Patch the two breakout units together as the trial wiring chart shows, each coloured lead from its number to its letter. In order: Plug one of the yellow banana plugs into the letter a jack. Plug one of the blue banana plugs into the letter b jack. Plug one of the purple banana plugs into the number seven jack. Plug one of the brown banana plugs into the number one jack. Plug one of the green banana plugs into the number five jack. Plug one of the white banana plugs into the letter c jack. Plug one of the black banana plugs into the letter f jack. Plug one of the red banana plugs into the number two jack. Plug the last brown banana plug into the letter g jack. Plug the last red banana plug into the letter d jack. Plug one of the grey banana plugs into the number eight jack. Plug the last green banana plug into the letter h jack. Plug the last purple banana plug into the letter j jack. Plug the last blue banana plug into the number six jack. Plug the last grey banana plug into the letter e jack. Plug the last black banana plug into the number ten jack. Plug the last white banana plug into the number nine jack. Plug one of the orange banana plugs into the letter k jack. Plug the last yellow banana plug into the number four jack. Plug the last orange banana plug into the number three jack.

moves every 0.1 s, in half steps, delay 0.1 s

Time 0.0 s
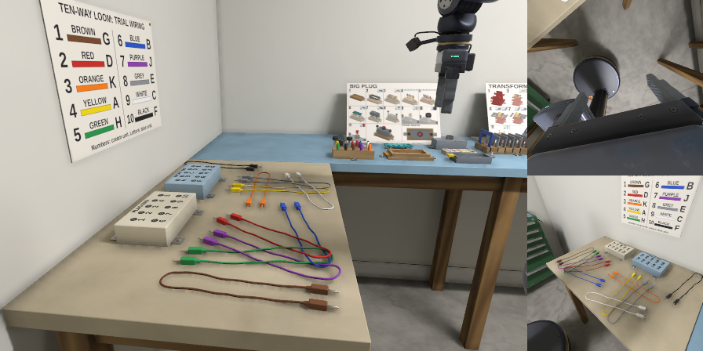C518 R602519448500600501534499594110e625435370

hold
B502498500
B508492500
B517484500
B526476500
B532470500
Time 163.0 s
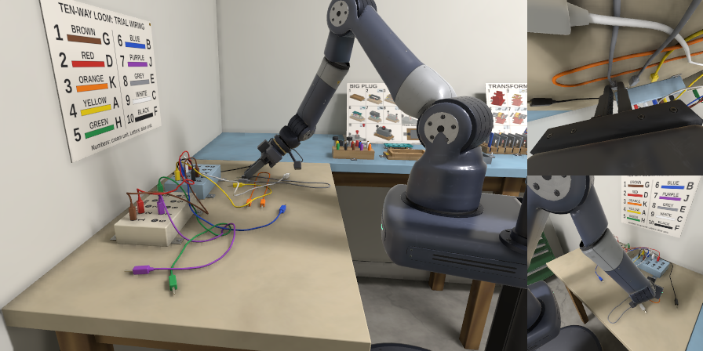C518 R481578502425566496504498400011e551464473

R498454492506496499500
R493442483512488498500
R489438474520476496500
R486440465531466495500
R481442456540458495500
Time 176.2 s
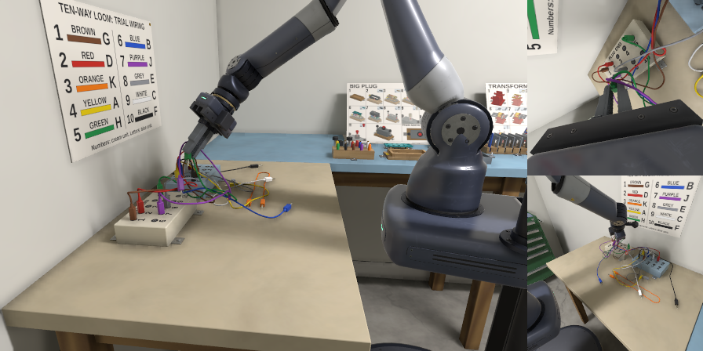C518 R453541437441573465532560573011e551446436

R489496633562490528500
R489506628561490522500
R490518621559490514500
R490532605554492508500
R494548582543492500500
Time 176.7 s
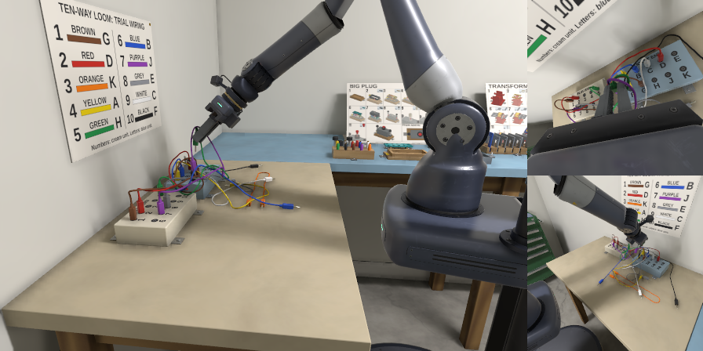C518 R450542471428570499515517597011e550448443

R496558556528494494500
R497558533512498493500
R499552516503500494500
R501540506500500496500
R503524501498500496500
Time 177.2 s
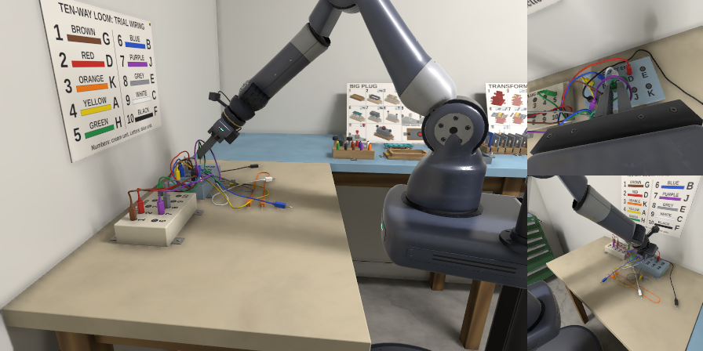C518 R449557483432572509512499599011e542456449

R502512499
hold
hold
hold
hold
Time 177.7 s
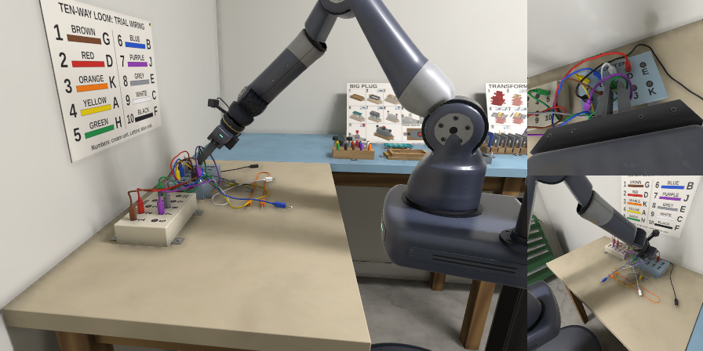C518 R449560483432573508512500599011e541457449

hold
R504498498
hold
hold
hold
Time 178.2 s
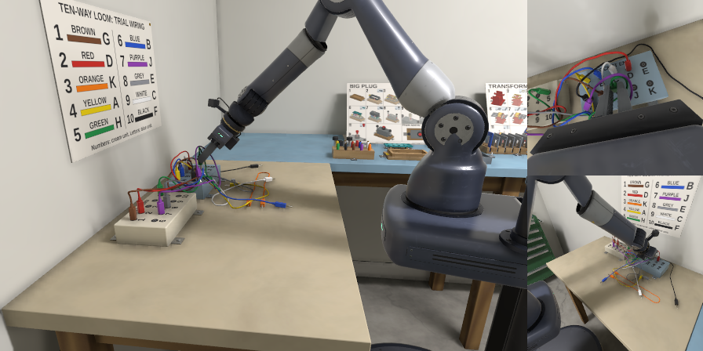C518 R449560482432573508512500599011e541456449

hold
hold
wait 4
R501502502
R501504502499500503500
R501506502
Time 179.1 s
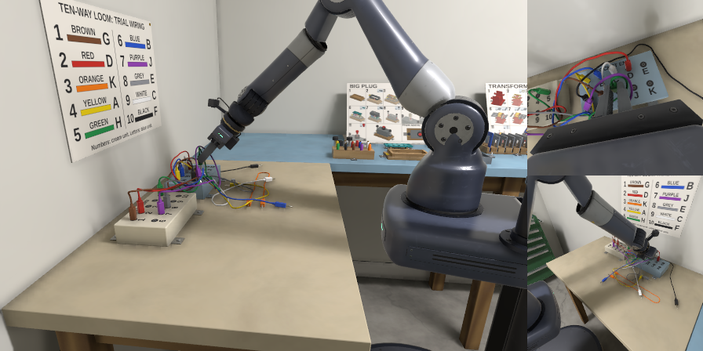C518 R449560483432573508512500599011e541457449

R503508501
R503510501
R503510501
R500510500
R502512499
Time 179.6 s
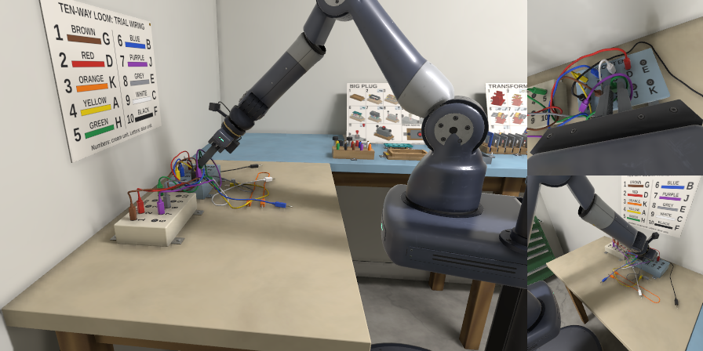C518 R449563483432573508512500599011e540458450

R502510499
hold
hold
hold
R502514499
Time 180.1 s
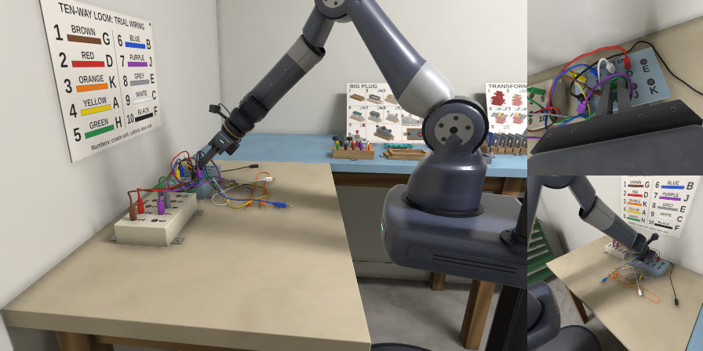C518 R449564483431572508512500599011e539459451

R503524501
R503530501
R503532501
R502534499
hold
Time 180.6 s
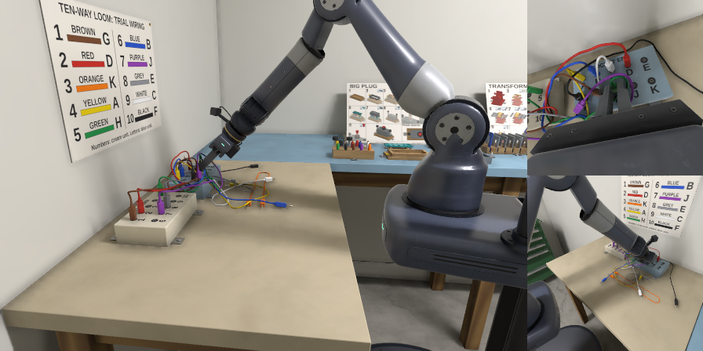C518 R449566483430571508512500599011e538460451

R502518499
R502508499
R502504499
R503500501
R503498501
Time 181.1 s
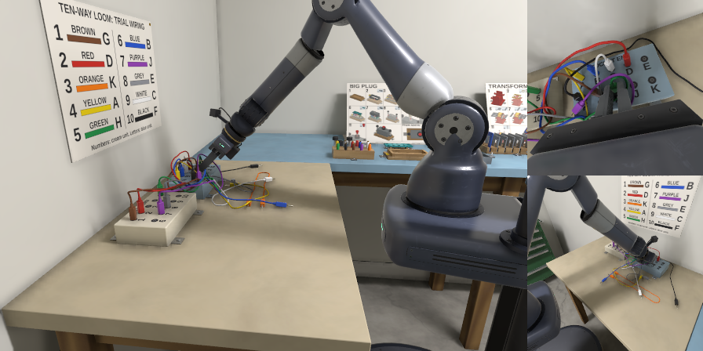C518 R449566483431572508512500599011e538460451

hold
hold
R503498501500500500513
hold
R502500499
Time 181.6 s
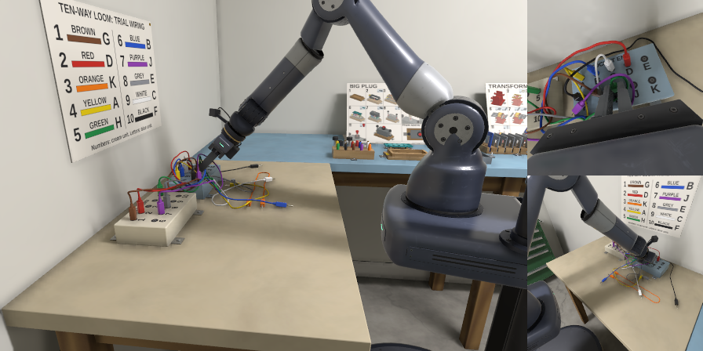C518 R449566483431572508512500599020e538460451

R502500499
R502496499
R511482499
R521468498501502502500
R527454495497504504500
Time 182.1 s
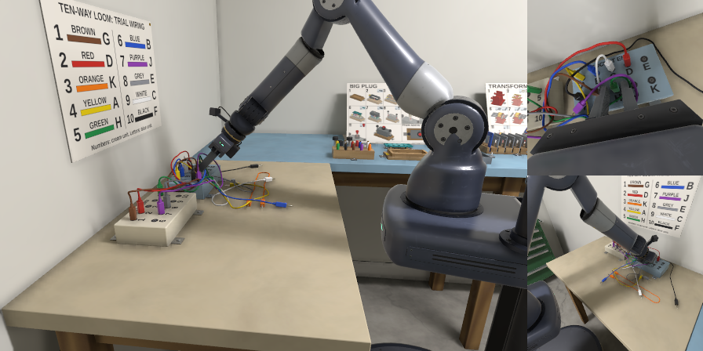C518 R450564483431572508512500599024e541457450

R528446494491506505500
R522454495477510503500
R513466495460514501500
R507476496447518494500
R505478497442520488500
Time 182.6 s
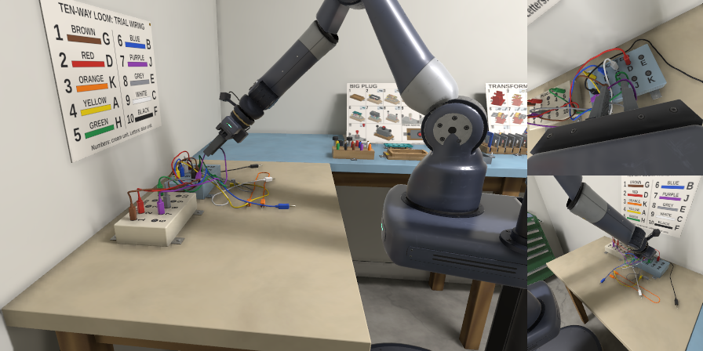C518 R455553481430572499521522595024e548452450

R504480495441522479500
R504480495443524469500
R501482493450528461500
R501482493458530454500
R497482490467532450500
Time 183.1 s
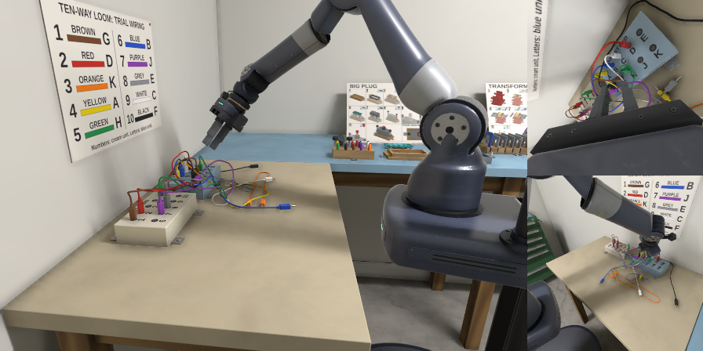C518 R456548480447581475551554567024e545456454

R495486491475536448500
R493488490484540445500
R492488489494542446500
R488490486502544449500
R488494486508542455500
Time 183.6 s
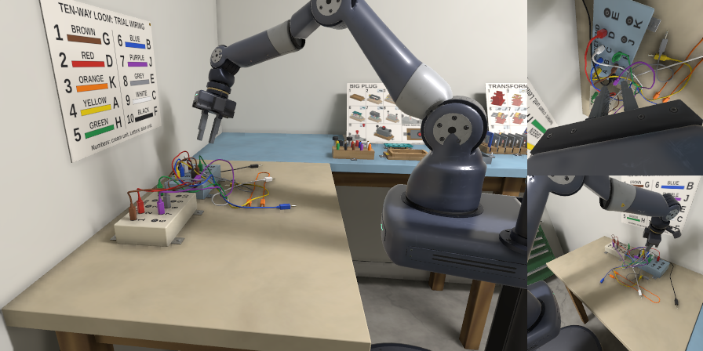C518 R453544477481595474590528533024e534465453

R485500485511536465500
R485506485511528474500
R490516490505516484500
R492522493501506493500
R496514497
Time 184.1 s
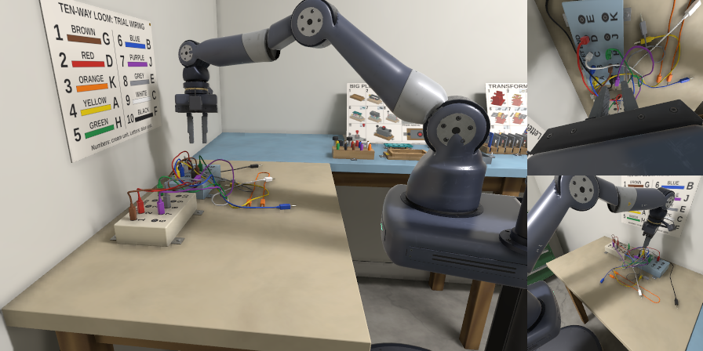C518 R450547474501598483600501509024e525474451

hold
hold
R502500499500500500500
hold
hold
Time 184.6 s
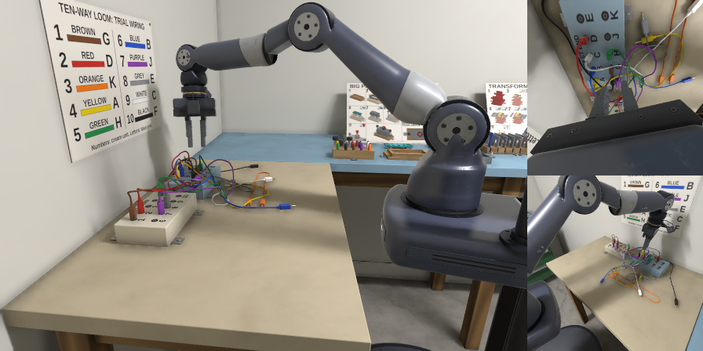C518 R449548474501598483600500509024e525475451

hold
hold
R503504485502504499500
R505512470506510499500
R503518462512520501500
R503520462518530500500
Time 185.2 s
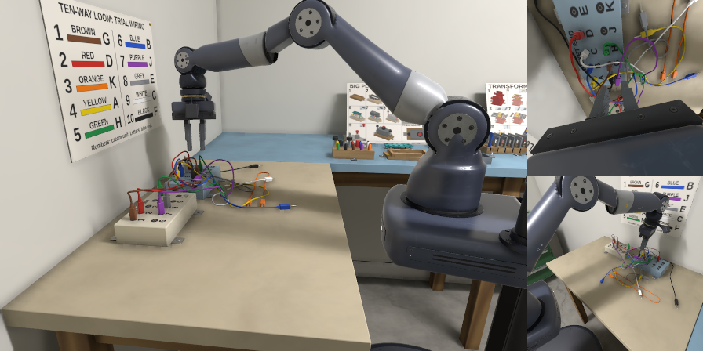C518 R449551469500599487600500501024e526471447

R503526462521536498500
R503534467521538498500
R505542475515530499500
R504546482511518499500
R503550489506510499500
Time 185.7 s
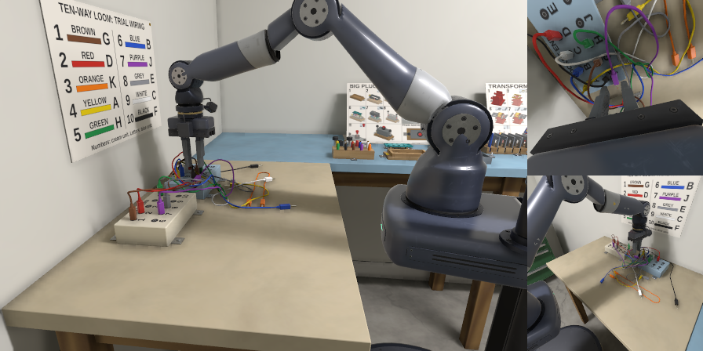C518 R449561461501600503596500473024e525469439

R502548495
R502536499
R502524499
R503512501
R503504501
